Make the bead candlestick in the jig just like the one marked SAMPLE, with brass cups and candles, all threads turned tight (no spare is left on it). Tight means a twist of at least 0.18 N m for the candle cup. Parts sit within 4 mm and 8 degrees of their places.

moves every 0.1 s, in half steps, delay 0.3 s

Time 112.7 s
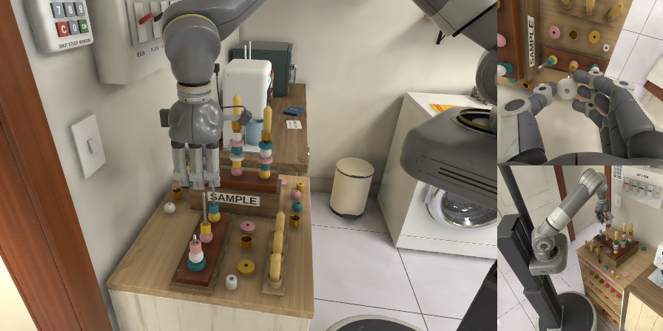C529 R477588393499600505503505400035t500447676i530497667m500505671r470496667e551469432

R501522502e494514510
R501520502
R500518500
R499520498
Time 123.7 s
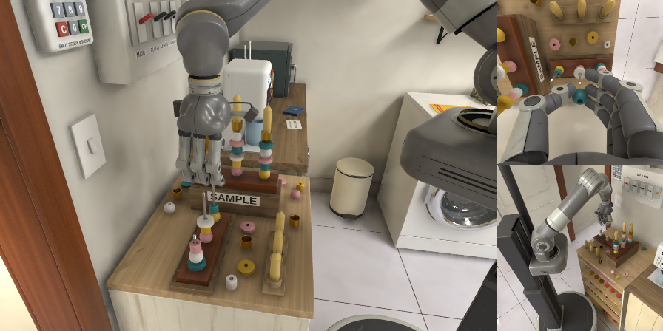C529 R480586399500600500477500403017t500480675i530516677m500520678r470520678e557466436

R503508501
R503516501
R502524499502500499500
R502526499504500500500
R500524500
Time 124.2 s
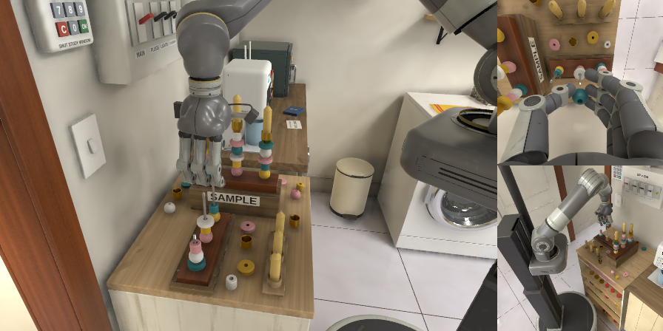C529 R481587399500600500477500403017t500480675i530516677m500520678r470520678e556467436

R502520499
R501518502
R501518502e493514508
R500524500
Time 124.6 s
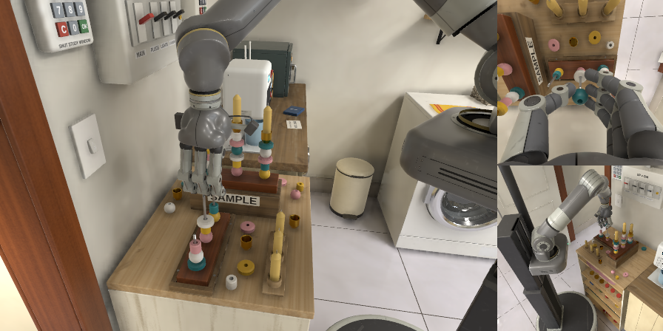C529 R481593399500600502477502403017t500480675i530516677m500520678r470520678e554469435

R501534502
R500548500
R500558500
R502556499
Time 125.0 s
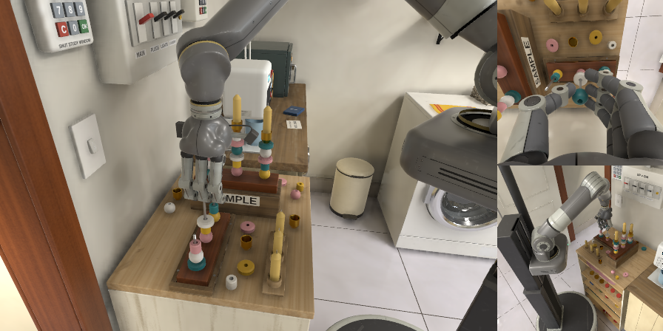C529 R481600399500600502476502403016t500480675i530516677m500520678r470520678e551472437

R500542500
R500524500
R503510501
hold
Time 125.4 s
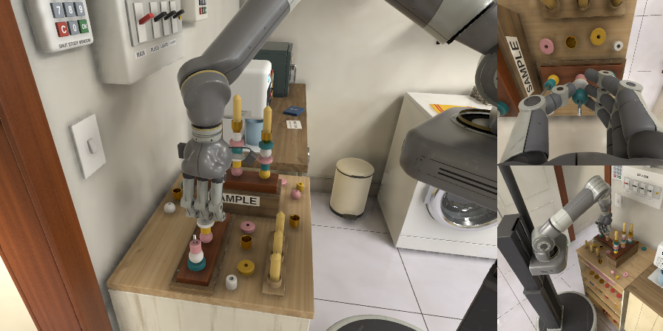C529 R481611399501600502477502403016t500480675i530516677m500519678r470520678e546479436

R500500500
hold
hold
Rt500504499r500496499
Rt500501500m500499500r500499500
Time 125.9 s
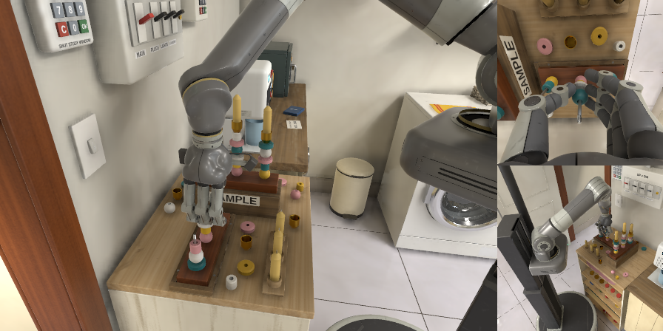C529 R481612399500600502477502403016t500480675i530516677m500519678r470520678e546479436

Rt500499500i500501500m500501500r500501500
Rt500498500i500503500m500502500r500502500
Rt500497500i500504500m500504500r500503500
Rt500496500i500505500m500505500r500504500
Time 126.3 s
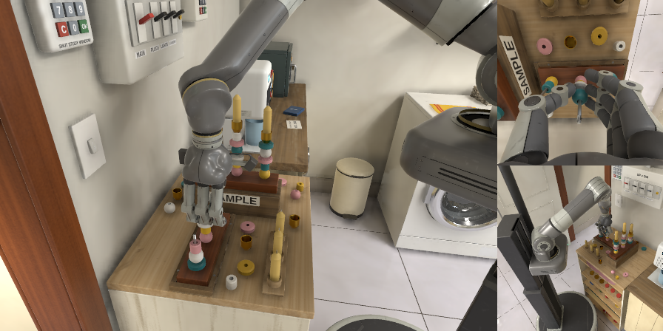C529 R481612399500600502477502403018t500479675i530516677m500520678r470521678e546479436

Rt500494500i500508501m500506500r500506500
Rr500504500
Rt500496500i500505501
hold
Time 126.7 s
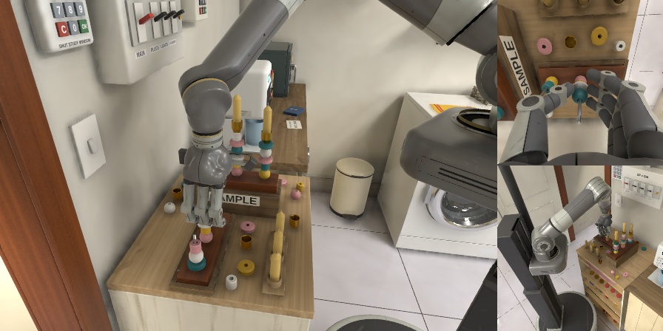C529 R481612399500600502477502403026t500475675i530521677m500524678r470525678e546479436

R500498500i500502500
R500490500
R500480500
R502462499
R502444499
